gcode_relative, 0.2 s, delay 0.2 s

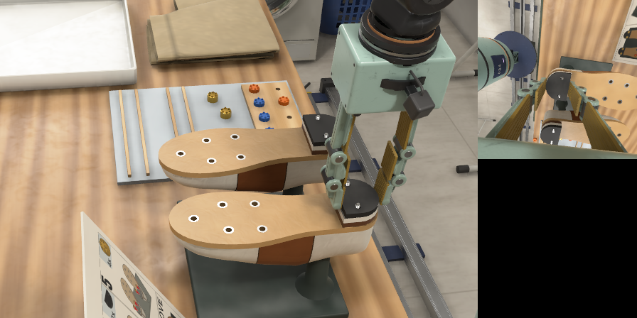R 476 58 1067, 0 -9 -100, 100 0 0, 54. Base. Camera 818 810 1737, -17 -77 -62, -98 18 5

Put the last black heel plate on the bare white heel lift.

G91 G1 X0.0 Y0.0 Z0.0 A0.0 B0.0 C0.0 S70.4
